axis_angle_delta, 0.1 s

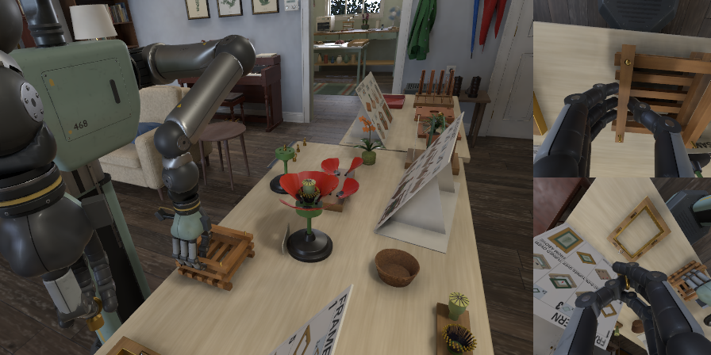R 525 -374 321, 1 0 -100, -77 64 -1, 0, tips 0 0 143, 23 -4 143, 0 8 146, -23 -6 143. L 404 -59 78, 1 -3 -100, 1 100 -3, 10, tips 0 15 145, 23 -12 146, 0 -12 147, -23 -12 146. Base. Camera 834 -500 607, -40 79 -48, 91 41 -7

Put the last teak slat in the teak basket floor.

right position: 0.0 0.0 0.0; gripper: 0.0; thumb: 0.0 0.7 -0.3; index: 0.0 0.0 0.0; middle: 0.0 -1.3 -0.6; ring: 0.0 0.0 0.0
left position: -0.1 -1.3 0.0; rotation: -0.81 -0.45 0.37 0.2; gripper: 0.0; thumb: 0.0 -1.4 -0.5; index: 0.0 0.7 -0.3; middle: 0.0 1.0 -0.4; ring: 0.0 0.8 -0.3
base: 0.0 0.0 0.0
